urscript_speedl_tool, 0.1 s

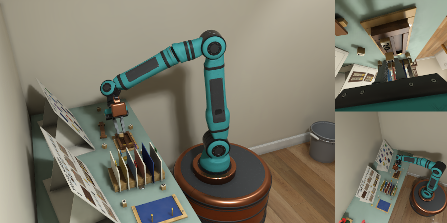R -234 887 1335, 26 72 -64, 93 0 37, 19. Camera 960, 0 50 86, 100 1 0

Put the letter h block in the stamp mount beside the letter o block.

speedl(in_tool([0.000, 0.000, 0.000, 0.00, 0.00, 0.00]), a=5)
rq_move(255)
